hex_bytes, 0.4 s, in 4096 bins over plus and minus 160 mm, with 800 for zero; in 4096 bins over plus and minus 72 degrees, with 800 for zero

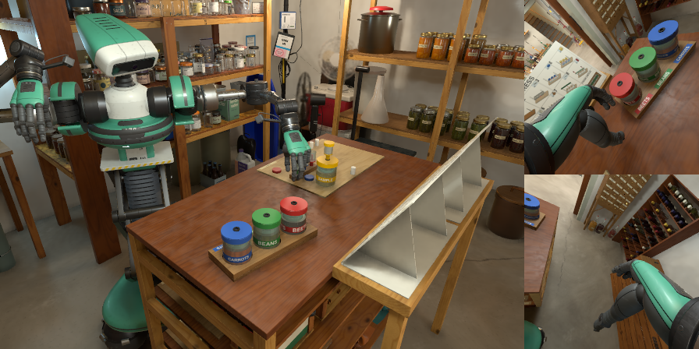R -606 327 922, 0 100 0, 31 0 -95, 96, tips 15 -12 123, 21 106 124, 4 106 125, -13 107 122, -28 104 102. L 102 515 1043, 1 100 0, -31 0 95, 54, tips 15 -12 125, 24 -81 125, 6 -81 125, -10 -40 66, -22 -39 60. Base. Camera 686, 0 45 89, 100 0 0

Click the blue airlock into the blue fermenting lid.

80080080080080080000080080080080080080080080080080080080080080080060DC527C57FF80772C96D80076C7F47FF86780180085D7F18018017ED7FF8017F0800800800
